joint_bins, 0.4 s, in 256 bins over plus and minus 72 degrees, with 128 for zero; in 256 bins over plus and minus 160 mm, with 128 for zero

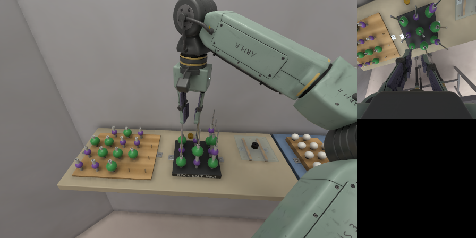R joints 57 116 -63 101 -58 109 -109, 639 10 231, 0 0 -100, -26 -97 0, 24. Torso joints 605. Camera 243 8 501, 81 8 -58, 9 -100 0

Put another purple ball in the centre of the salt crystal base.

105 129 113 122 123 118 138 51 128
